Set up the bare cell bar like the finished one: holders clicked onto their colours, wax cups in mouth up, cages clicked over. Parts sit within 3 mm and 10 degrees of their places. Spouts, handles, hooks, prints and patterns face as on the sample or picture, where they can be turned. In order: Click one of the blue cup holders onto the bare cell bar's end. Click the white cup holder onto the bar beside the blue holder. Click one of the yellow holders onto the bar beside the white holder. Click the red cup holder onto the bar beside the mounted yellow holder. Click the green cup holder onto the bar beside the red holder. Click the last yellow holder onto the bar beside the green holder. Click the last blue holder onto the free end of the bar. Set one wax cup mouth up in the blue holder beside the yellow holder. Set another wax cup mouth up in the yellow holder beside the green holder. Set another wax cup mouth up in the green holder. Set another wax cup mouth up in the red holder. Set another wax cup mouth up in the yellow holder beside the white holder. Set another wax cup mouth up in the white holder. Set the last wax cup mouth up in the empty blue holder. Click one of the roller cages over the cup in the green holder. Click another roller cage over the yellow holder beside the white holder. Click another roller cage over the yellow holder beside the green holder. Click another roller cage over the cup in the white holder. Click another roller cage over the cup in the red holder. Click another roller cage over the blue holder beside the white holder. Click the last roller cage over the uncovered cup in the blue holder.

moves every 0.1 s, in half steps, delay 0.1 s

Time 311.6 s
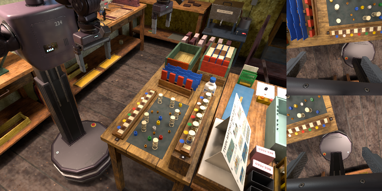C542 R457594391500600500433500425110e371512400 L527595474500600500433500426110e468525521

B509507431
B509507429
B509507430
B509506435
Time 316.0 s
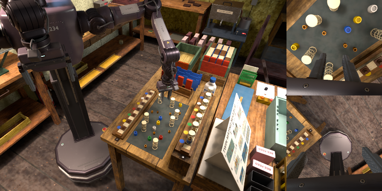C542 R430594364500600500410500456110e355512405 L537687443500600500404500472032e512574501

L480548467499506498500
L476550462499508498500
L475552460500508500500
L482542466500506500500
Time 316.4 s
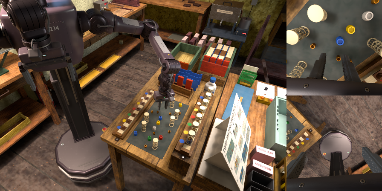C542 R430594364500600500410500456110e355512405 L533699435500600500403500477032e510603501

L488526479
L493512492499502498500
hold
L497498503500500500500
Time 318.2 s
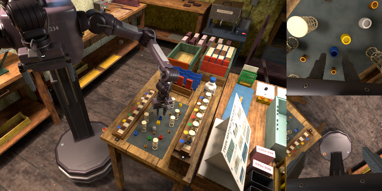C542 R430594364500600500410500456110e355512405 L531706431500600500402500480032e508613497

hold
hold
L500510500
L501522497
L499528498
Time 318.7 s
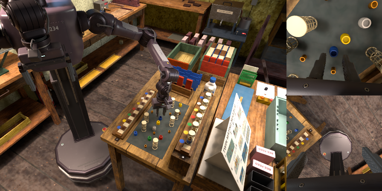C542 R430594364500600500410500456110e355512405 L531708431500600500402500480032e507614496

L496526501500500500477
L496516501
L496508501
hold
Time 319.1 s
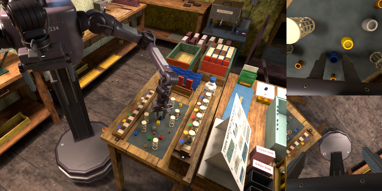C542 R430594364500600500410500456110e355512405 L531713431500600500402500480025e506617495

hold
hold
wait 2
L497492510
L494480519
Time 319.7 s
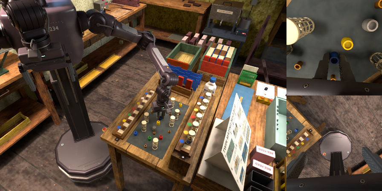C542 R430594364500600500410500456110e355512405 L531713431500600500402500480020e506616496

L488462534
L485450548
L485452548
L487462543500500500500
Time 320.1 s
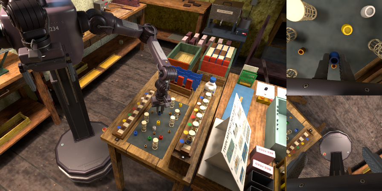C542 R431594364500600500410500456110e355512405 L529706438500600500402500480020e508606502

L490466537
L487466534
L480466545
L476466565
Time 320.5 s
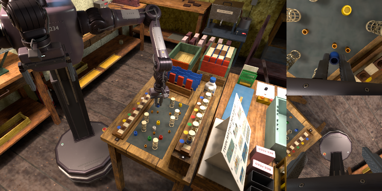C542 R431594364500600500410500456110e355512405 L526698447500600500402500480020e513571497

L478472577
L478484582
L478500582
L477512580
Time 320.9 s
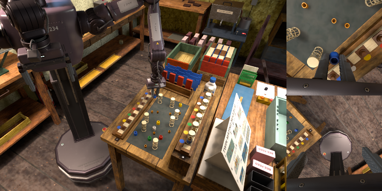C542 R430594364500600500410500456110e355512405 L522694464500600500402500479020e509555495

L478522571
L482528559
L484526546
L490518531
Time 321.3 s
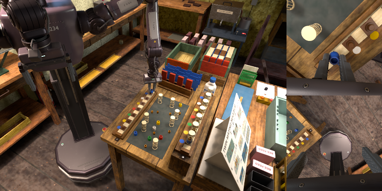C542 R430594364500600500410500456110e355512405 L518698477500600500402500480020e509555495

L493510517
hold
hold
hold
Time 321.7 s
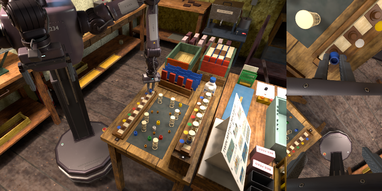C542 R430594364500600500410500456110e355512405 L517701482500600500402500480020e510557496

hold
L498504501
L498510501
L498514501
L498514501
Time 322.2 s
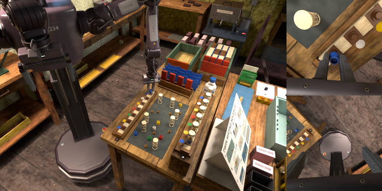C542 R430594364500600500410500456110e355512405 L517703482500600500402500480020e510559496

L497512499
L497514499
L497516499
L497518499
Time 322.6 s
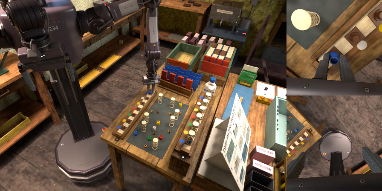C542 R430594364500600500410500456110e355512405 L517705482500600500402500480020e511561497

hold
L497520499
hold
hold
L496508499
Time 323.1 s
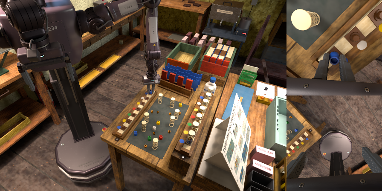C542 R430594364500600500410500456110e356512405 L517705482500600500402500480020e511562497

L496500499500500500511
L496498499
hold
hold
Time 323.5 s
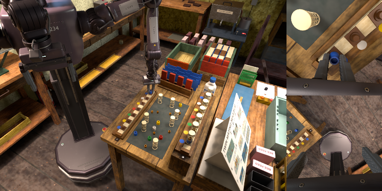C542 R431594364500600500410500456110e356512405 L517705482500600501402500480020e511561497

hold
L498496501
hold
hold
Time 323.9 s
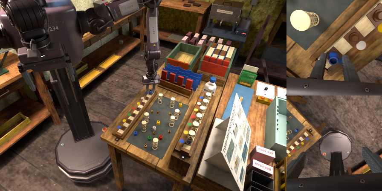C542 R430594364500600500410500456110e355512405 L517705481500600500402500480031e511561497

Le495508521
Le492512530
Le492512530
Le492512526
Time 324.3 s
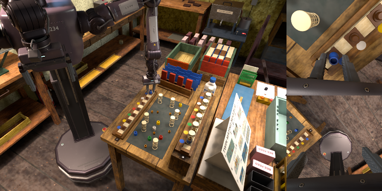C542 R430594364500600500410500456110e355512405 L517704481500600500402500480031e509562502

L498500501e493512523
Le493512523
Le493512522
Le492512520
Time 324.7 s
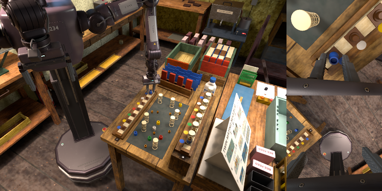C542 R430594364500600500410500456110e355511405 L517705482500600500402500480031e508564506

Le492512520
Le492512520
L497490499
L498476494
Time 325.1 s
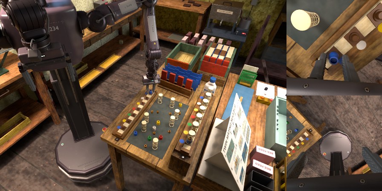C542 R430594364500600500410500456110e355512405 L517705482500600500402500480031e506566511

L500456477
L501440453
L502444427
L503464406
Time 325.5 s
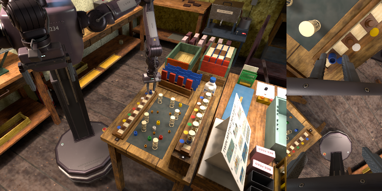C542 R430594364500600500410500456110e355512405 L517696476500600500402500480031e503562512

L504484395
L505496392
L505498392
L505498392
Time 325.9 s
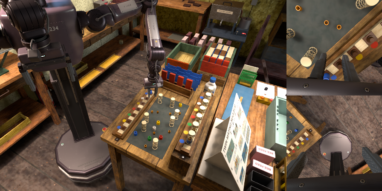C542 R430594364500600500410500456110e355512405 L519691453500600500402500480031e508573509

L502500391
L503504393e520590425
L504518397
L504536401
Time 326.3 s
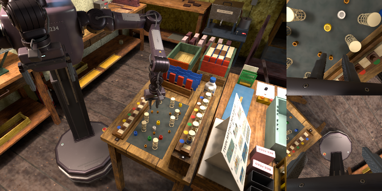C542 R430594364500600500410500456110e355512405 L520692429500600501402500479031e514593496

L501554423
L499560449
L498552477
L498536494
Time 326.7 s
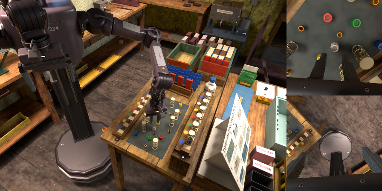C542 R430594363500600500410500456110e355511405 L521703411499600501402500480031e514607480

L498518501
hold
hold
L498500501
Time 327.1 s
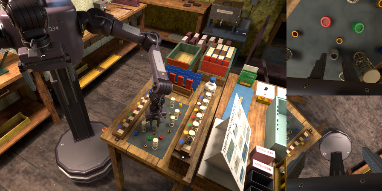C542 R430594364500600500410500456110e355511405 L521708411500600501402500480031e513610478

L498510501
L497522503
L497524503
L499520503500500500479
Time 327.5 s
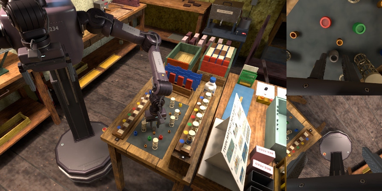C542 R430594364500600500410500456110e355511405 L521711411500600500402500480031e512611477

L498512501
L496504501
hold
L498498501
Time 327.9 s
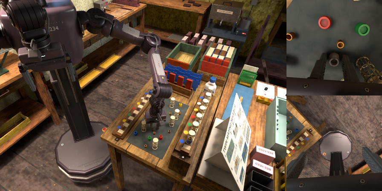C542 R430594364500600500410500456110e355511405 L521714411500600501402500480020e512612477

hold
hold
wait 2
L498490501
L496480501
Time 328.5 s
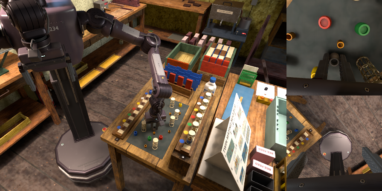C542 R430594364500600500410500456110e355512405 L521714411500600501402500480020e512612477

L496464506
L496448512
L494434525
L491426541
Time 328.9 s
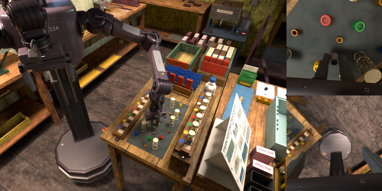C542 R430594364500600500410500456110e355511405 L521707412500600500402500480020e513609479

L489424559
L485428571500500500500
L483440578
L481456581
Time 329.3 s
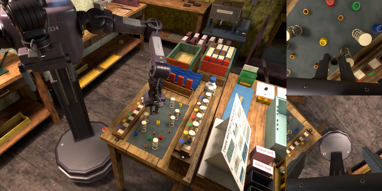C542 R430594364500600500410500456110e355511405 L518689426501600500402501480020e514592497

L481478581
L482498582
L484516582
L484530582
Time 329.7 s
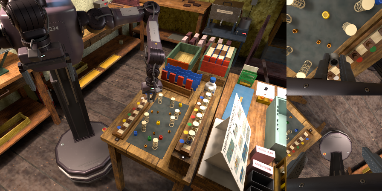C542 R430594364500600500410500456110e355512405 L515686442500600500402500480020e510579506

L483542580e485468518
L483550578e489480512
L486548569e495488504
L489538559e497492503
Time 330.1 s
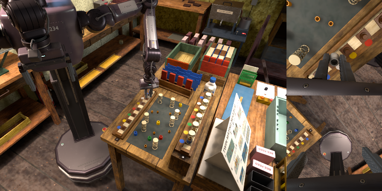C542 R430594364500600500410500456110e355512405 L512696462500600500402500480020e507570510

L490526539
L493514523
L496506512
hold
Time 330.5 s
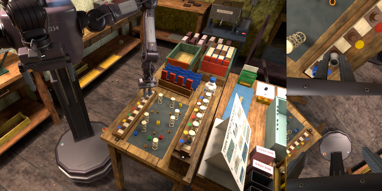C542 R430594364500600500410500456110e355512405 L510702469500600500402500480020e506569511

L496498501
hold
hold
L498504501
L498508501
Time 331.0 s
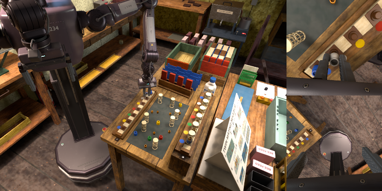C542 R430594364500600500410500456110e355512405 L510702469500600500402500480020e507570511

L496512501
L498512501
L498512501
L496512501
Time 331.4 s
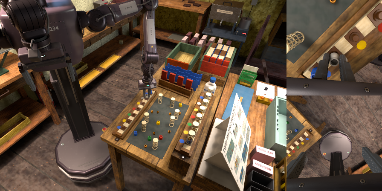C542 R430594364500600500410500456110e355512405 L510705469500600500402500480020e507572510

L496514501
L496516501
hold
hold
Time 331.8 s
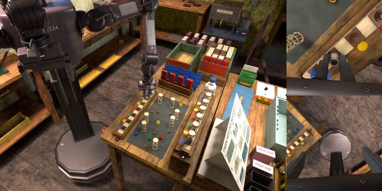C542 R430594364500600500410500456110e355512405 L510706469500600500402500479020e508573509

hold
L496506501
L496500501500500500512
L496498501
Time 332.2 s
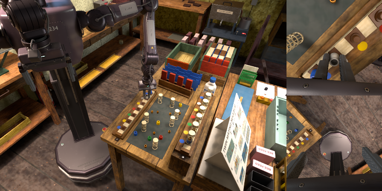C542 R431594364500600500410500456110e356512405 L510706469500600500402500479020e508572510

hold
hold
hold
hold
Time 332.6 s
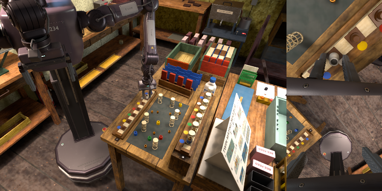C542 R430594364500600500410500456110e355512405 L510706469500600500402500479032e508572510

L498496501
L498486501
L500472500
L508452499500496500500
L520440497500490500500
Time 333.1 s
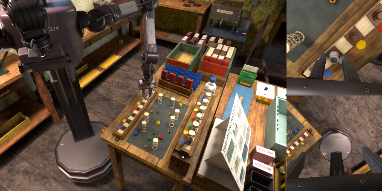C542 R430594364500600500410500456110e355512405 L510703469500600500402500480032e507570510

L546450492500484500500
L570468488500476500500
L586486487500472500500
L596496484500472500500
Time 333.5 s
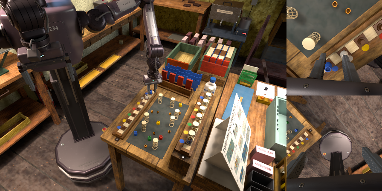C542 R430594364500600500410500456110e355512405 L523692467500600500406500465032e505566512

L598498483500472500500
L596498484500472500500
L596498484499472498500
L596498484499472498500
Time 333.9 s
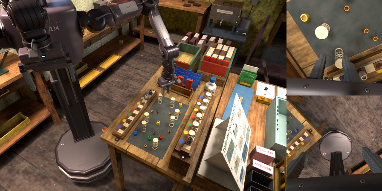C542 R431594364500600500410500456110e355512405 L545692463499600500416499445032e509576507

L588502484501472497500
L574512487502474499500
L551528493500482500500
L527544497499488498500
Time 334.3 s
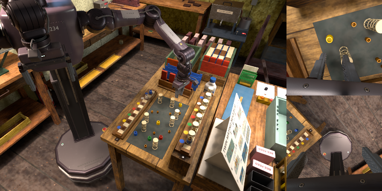C542 R430594364500600500410500456110e355512405 L564694459499600500429499430032e513590499

L511552500
L501552502
L497540503
L499524503
